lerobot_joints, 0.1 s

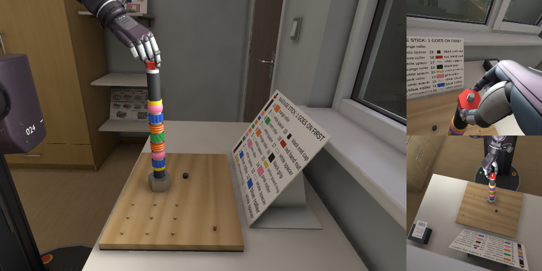R joints 160 19 -122 115 106 -76 139, 434 -34 389, 33 26 -91, 62 -79 0, 16, tips 12 19 104, 12 59 105, 6 36 54, -8 33 50, -18 33 45. Torso joints 536. Base. Camera 450 -653 472, 17 90 -41, 98 -17 2
{"j1.pos": 159.8, "j2.pos": 18.6, "j3.pos": -122.0, "j4.pos": 115.2, "j5.pos": 106.4, "j6.pos": -75.5, "j7.pos": 139.2, "grip.pos": 20, "thumb_x.pos": 12.1, "thumb_y.pos": 18.8, "thumb_z.pos": 104.2, "index_x.pos": 12.1, "index_y.pos": 58.8, "index_z.pos": 105.0, "middle_x.pos": 5.5, "middle_y.pos": 36.3, "middle_z.pos": 54.3, "ring_x.pos": -8.1, "ring_y.pos": 33.4, "ring_z.pos": 49.7, "little_x.pos": -17.9, "little_y.pos": 33.3, "little_z.pos": 44.8, "t1.pos": 536.2, "forward.pos": 0.0, "left.pos": 0.0, "turn_left.pos": 0.0}

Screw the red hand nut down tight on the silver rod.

{"j1.pos": 162.4, "j2.pos": 13.3, "j3.pos": -125.4, "j4.pos": 112.3, "j5.pos": 111.4, "j6.pos": -76.6, "j7.pos": 143.3, "grip.pos": 2, "thumb_x.pos": 12.6, "thumb_y.pos": 20.8, "thumb_z.pos": 103.7, "index_x.pos": 13.1, "index_y.pos": 56.8, "index_z.pos": 104.5, "middle_x.pos": 5.5, "middle_y.pos": 36.2, "middle_z.pos": 55.9, "ring_x.pos": -8.2, "ring_y.pos": 33.5, "ring_z.pos": 49.0, "little_x.pos": -17.3, "little_y.pos": 33.3, "little_z.pos": 45.3, "t1.pos": 535.4, "forward.pos": 0.0, "left.pos": 0.0, "turn_left.pos": 0.0}
